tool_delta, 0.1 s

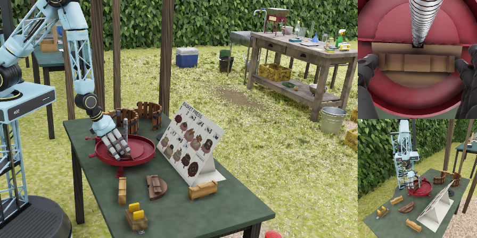R -261 805 1563, 44 87 21, 44 -1 -90, 135, tips 0 -80 176, 30 95 176, 0 78 179, -30 108 170. Base. Camera 909, 2 38 92, 100 -6 0

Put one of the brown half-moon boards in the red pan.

R500500500500500500515t500491500i500517491m500507500r500509494 B500500500
